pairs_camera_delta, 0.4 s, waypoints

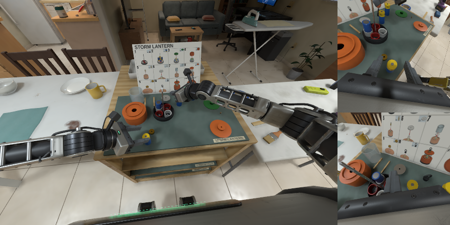R 20 -103 600, -58 -9 81, 71 -55 44, 0. L -111 89 468, 63 2 77, 59 63 -50, 59. Base. Head -6 51. Camera 1327, 0 -63 -78

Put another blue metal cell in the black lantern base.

R: position x=+27 y=+1 z=+12 rotation rx=+0.0 ry=+0.3 rz=+0.4 grip=+40 | base forward=+0 left=+0 turn_left=+0.0
